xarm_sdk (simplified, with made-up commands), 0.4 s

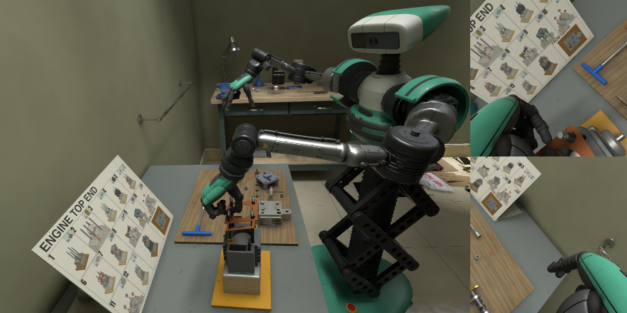R 508 -245 321, 0 1 -100, 98 17 1, 96, tips 15 -13 123, 23 104 125, 6 106 125, -10 40 66, -22 39 59. L 622 329 213, -25 7 -96, -92 29 26, 0, tips 18 -34 107, 19 -54 108, 6 -44 70, -10 -41 63, -21 -40 56. Base. Camera 656 871 646, -10 -89 -44, -99 13 -4
right.set_servo_cartesian([507.6, -245.2, 321.0, 179.7, -0.7, 100.0])
right.set_gripper_position(850)
right.move_thumb(15.0, -12.6, 122.9)
right.move_index(23.4, 104.4, 124.7)
right.move_middle(5.9, 106.2, 125.1)
right.move_ring(-9.6, 40.1, 66.0)
right.move_little(-21.6, 39.4, 59.3)
left.set_servo_cartesian([622.1, 329.5, 212.6, 164.8, -0.7, -107.0])
left.set_gripper_position(0)
left.move_thumb(17.6, -34.1, 106.8)
left.move_index(19.3, -54.4, 107.8)
left.move_middle(6.0, -43.6, 70.1)
left.move_ring(-10.1, -40.8, 62.6)
left.move_little(-21.5, -39.9, 56.5)
base.move(0.0, 0.0, 0.0)

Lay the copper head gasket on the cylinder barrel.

right.set_servo_cartesian([507.5, -245.4, 320.9, 179.7, -0.7, 100.0])
right.move_thumb(15.1, -12.2, 123.1)
right.move_index(23.5, 105.8, 124.6)
right.move_ring(-9.6, 40.2, 66.0)
right.move_little(-20.8, 39.2, 58.6)
left.set_servo_cartesian([621.8, 329.0, 187.4, 164.9, -0.7, -107.0])
left.move_thumb(18.2, -38.2, 104.5)
left.move_index(19.0, -51.6, 106.0)
left.move_middle(6.0, -43.6, 69.4)
left.move_ring(-10.2, -40.9, 62.6)
left.move_little(-21.2, -39.9, 56.4)
base.move(0.1, -0.1, 0.0)
